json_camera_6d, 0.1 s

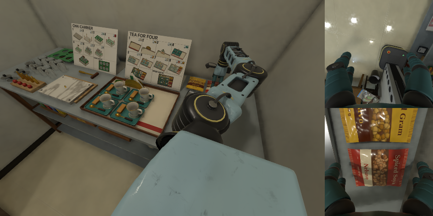R 343 -157 776, 0 66 75, 36 -70 61, 112, tips 18 -82 121, 19 82 121, -19 82 121, -19 -82 121. L -403 439 101, 0 66 75, 18 -74 65, 112, tips 19 66 131, 19 -66 131, -19 -66 131, -19 66 131. Base. Head -67 49. Camera 1318, 0 -66 -75
{"right": {"position": [0.343, -0.157, 0.776], "rotation": [-0.932, -0.271, 0.240, 0.362, -0.702, 0.614], "gripper": 0.112, "thumb": [0.018, -0.082, 0.121], "index": [0.019, 0.082, 0.121], "middle": [-0.019, 0.082, 0.121], "ring": [-0.019, -0.082, 0.121]}, "left": {"position": [-0.403, 0.439, 0.101], "rotation": [-0.983, -0.139, 0.121, 0.185, -0.742, 0.645], "gripper": 0.112, "thumb": [0.019, 0.066, 0.131], "index": [0.019, -0.066, 0.131], "middle": [-0.019, -0.066, 0.131], "ring": [-0.019, 0.066, 0.131]}, "base": [0.000, 0.000, 0.000], "head": [-1.162, 0.852]}

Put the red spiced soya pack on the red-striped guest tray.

{"right": {"position": [0.353, -0.139, 0.789], "rotation": [-0.932, -0.272, 0.240, 0.362, -0.701, 0.614], "gripper": 0.112, "thumb": [0.018, -0.083, 0.121], "index": [0.019, 0.082, 0.120], "middle": [-0.019, 0.082, 0.121], "ring": [-0.019, -0.082, 0.120]}, "left": {"position": [-0.403, 0.440, 0.101], "rotation": [-0.983, -0.139, 0.121, 0.184, -0.741, 0.646], "gripper": 0.112, "thumb": [0.019, 0.066, 0.131], "index": [0.019, -0.066, 0.131], "middle": [-0.019, -0.066, 0.131], "ring": [-0.019, 0.066, 0.131]}, "base": [0.000, 0.000, 0.000], "head": [-1.161, 0.852]}
